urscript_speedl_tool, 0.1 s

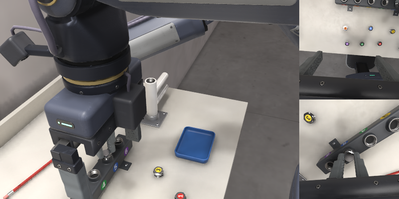R -120 468 474, 0 100 0, -80 0 -60, 20. L -57 265 244, 0 100 0, 39 0 92, 110. Camera 540, -2 58 82, 100 4 0

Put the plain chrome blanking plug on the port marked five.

speedl(in_tool([0.000, 0.000, 0.000, 0.00, 0.00, 1.70]), a=5) # right
rq_move(255) # right
speedl(in_tool([0.000, 0.000, 0.000, 0.00, 0.00, 0.00]), a=5) # left
rq_move(0) # left
